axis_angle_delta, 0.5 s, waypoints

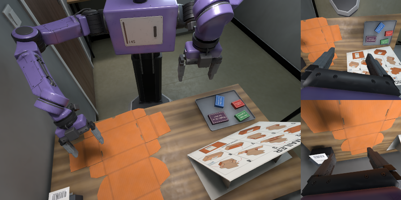R 642 -222 1016, 39 28 -88, -40 91 11, 94. L 470 185 1185, 0 0 -100, 0 100 0, 94. Base. Camera 839 37 1579, -57 -2 -82, 3 100 -5

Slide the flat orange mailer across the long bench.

right position: 2.4 -7.9 -4.1; rotation: -0.34 -0.90 -0.28 9.4
left position: 0.0 0.0 0.0
